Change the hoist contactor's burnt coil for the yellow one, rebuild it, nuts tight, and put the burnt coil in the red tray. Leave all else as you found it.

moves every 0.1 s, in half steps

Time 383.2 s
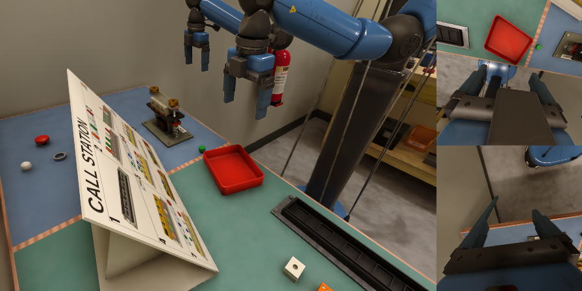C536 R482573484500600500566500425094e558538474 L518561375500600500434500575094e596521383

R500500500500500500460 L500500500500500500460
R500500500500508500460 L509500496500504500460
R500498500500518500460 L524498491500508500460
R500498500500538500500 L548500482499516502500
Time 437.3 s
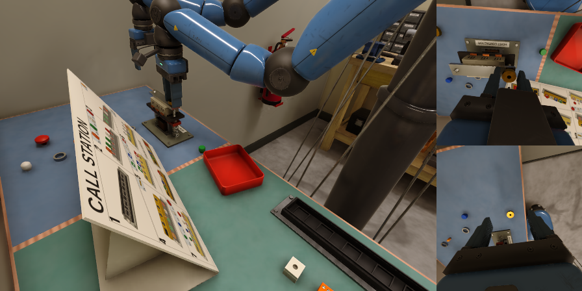C536 R437571472500600500576500566077e516518459 L470575407500600500546500411038e537535367

L501500498500606500500
L500500500500598500462
L500500500500572500500
L500498500500540500500
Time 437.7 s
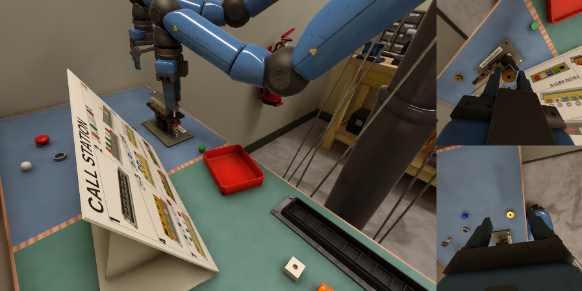C536 R437571472500600500576500566077e516518459 L470576407500600500478500403038e537535367

L500498500500518500500
hold
hold
hold
hold
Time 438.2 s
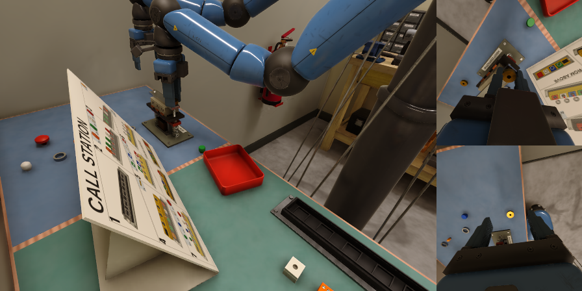C536 R437571472500600500576500566077e516518459 L470576407500600500470500405029e537535367

L500500500500476500500
L500500500500450500500
L500500500500424500500
L500498500500402500500
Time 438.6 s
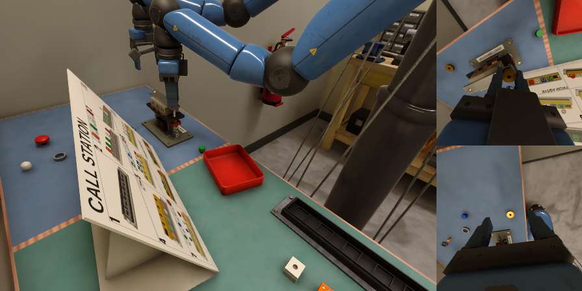C536 R437571472500600500576500566077e516518459 L470575407501600500514500401029e537535367

L500498500500394500500
L500498500499392502500
L500498500499390502500
L500498500500390500500
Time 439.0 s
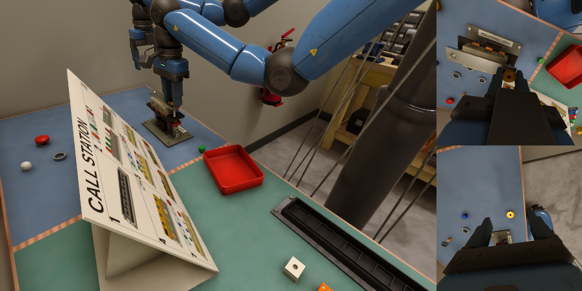C536 R437571472500600500576500566077e516518459 L470575407500600500582500443029e537535367

L500498500500390500500
L500498500500390500500
L500498500500392500500
L500500500500392500500
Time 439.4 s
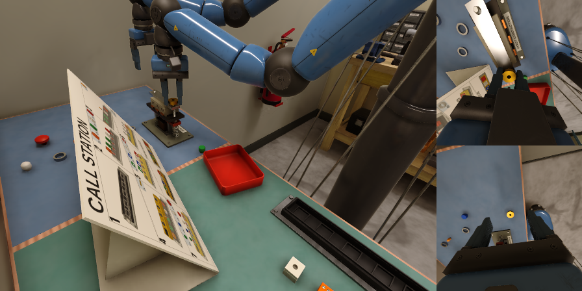C536 R437571472500600500576500566077e516518459 L470575407500600500597500522029e537535367

L500500500500390500500
L500498500500390500500
L500498500500390500500
L500498500500392500500
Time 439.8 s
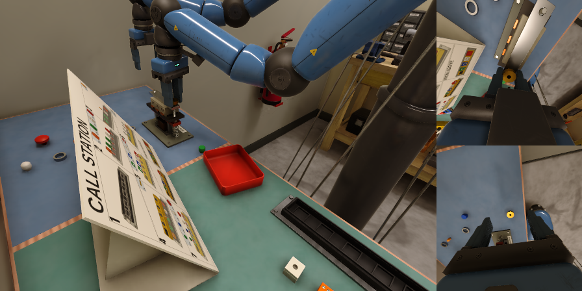C536 R437571472500600500576500566077e516518459 L470575407500600500549500587029e537535367

L500498500500392500500
L500498500500390500500
L500498500500390500500
L500498500500390500500
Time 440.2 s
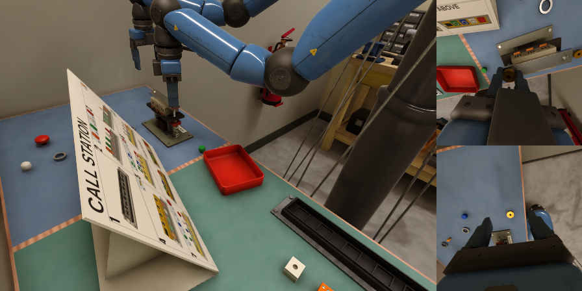C536 R437571472500600500576500566077e516518459 L470575407500600500469500595029e537535367

L500498500500390500500
L500500500500392500500
L500500500500392500500
L500500500500390500500
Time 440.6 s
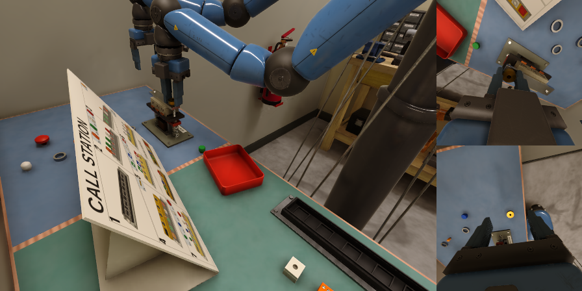C536 R437571472500600500576500566077e516518459 L470575407500600500409500541029e537535367

L500500500500390500500
L500498500500392500500
L500498500500394500500
L500498500500400500510
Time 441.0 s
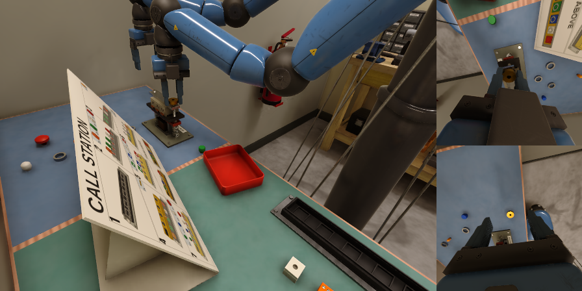C536 R437571472500600500576500566077e516518459 L470575407500600500407500462029e537535367

L500500500500428500509
L500500500500464500500
L500500500500504500500
L500500500500540500500
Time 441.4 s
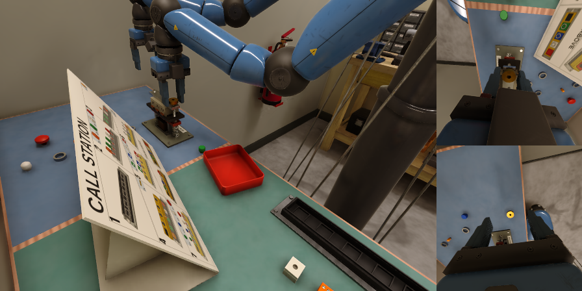C536 R437571472500600500576500566077e516518459 L470575407500600500415500448038e537535367

L500500500500576500500
L502498501500598500500
L503498499500606500500
L501500498500610500500
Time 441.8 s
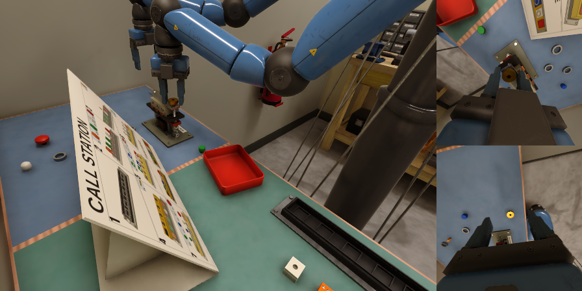C536 R437571472500600500576500566077e516518459 L470575407500600500402500519038e537535367

L501500498500610500500
L500498500500608500500
L500500500500608500500
L500500500500610500500
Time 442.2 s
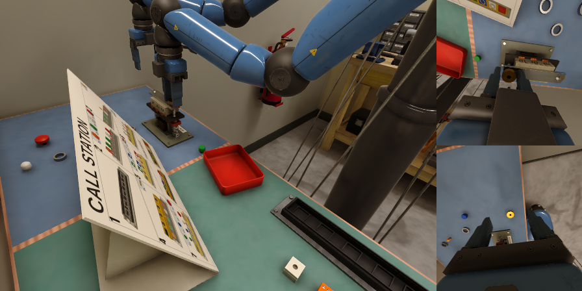C536 R437571472500600500576500566077e516518459 L470575407500600500447500585038e537535367

L502500501500610500500
L502498501500610500500
L500498500500608500500
L500500500500608500500
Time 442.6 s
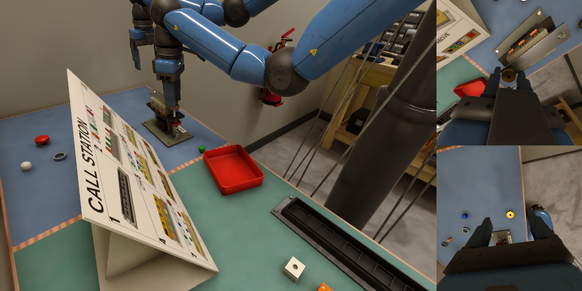C536 R437571472500600500576500566077e516518459 L470575407500600500527500596038e537535367

L500500500500610500500
L501500498500610500500
L501498498500608500500
L500498500500608500500
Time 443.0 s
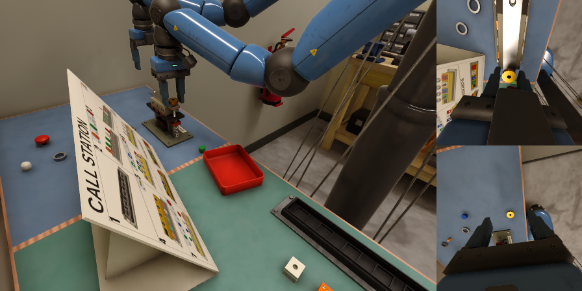C536 R437571472500600500576500566077e516518459 L470575407500600500589500545038e537535367

L500500500500610500500
L502500501500610500500
L502500501500608500500
L500498500500610500500
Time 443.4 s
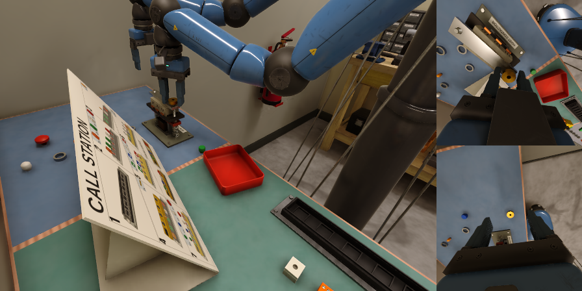C536 R437571472500600500576500566077e516518459 L470575407501600500593499464038e537535367

L500498500500610500500
L500500500500608500500
L501500498502608501500
L501498498502610501500
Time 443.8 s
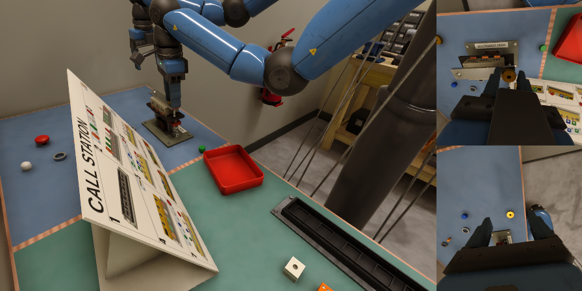C536 R437571472500600500576500566077e516518459 L470575407500600500536500407038e537535367

L500500500500606500500
L502500501500598500462
L502498501500572500500
L500498500500540500500
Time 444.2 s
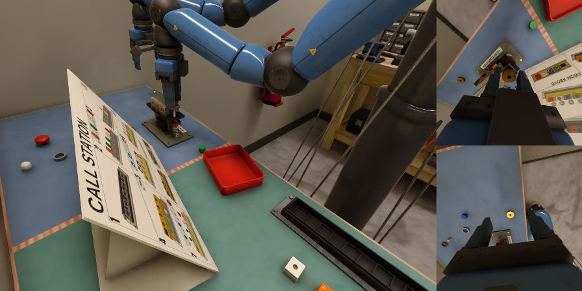C536 R437571472500600500576500566077e516518459 L470575407501600500474500403038e537535367

L500500500500518500500
hold
hold
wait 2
L500500500500476500500
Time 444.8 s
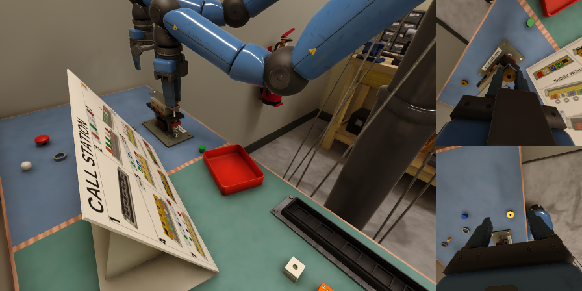C536 R437571472500600500576500566077e516518459 L470575407501600500470500405029e537535367

L500500500500450500500
L500500500500424500500
L500500500499402502500
L500500500499392502500
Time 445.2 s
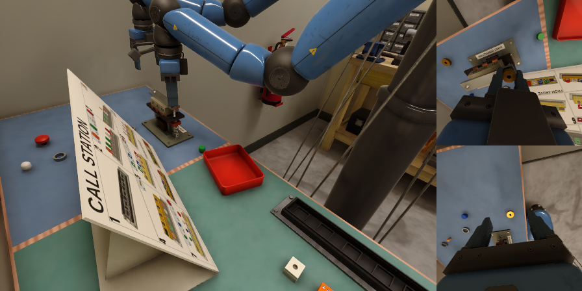C536 R437571472500600500576500566077e516518459 L470575407500600500524500403029e537535367

L500500500500392500500
L500500500500392500500
L500500500500390500500
L500500500500390500500
